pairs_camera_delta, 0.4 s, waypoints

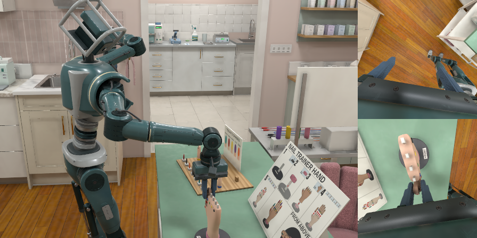R 102 258 1206, -1 94 35, -97 7 -21, 19. L -403 -305 2117, -1 94 34, 49 30 -82, 110. Base. Camera 801, 1 -94 -33

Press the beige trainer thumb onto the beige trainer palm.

R: position x=+0 y=+8 z=+1 rotation rx=+0.0 ry=+0.0 rz=-0.1 grip=-18 | L: position x=+0 y=+0 z=+0 | base forward=+0 left=+0 turn_left=+0.0
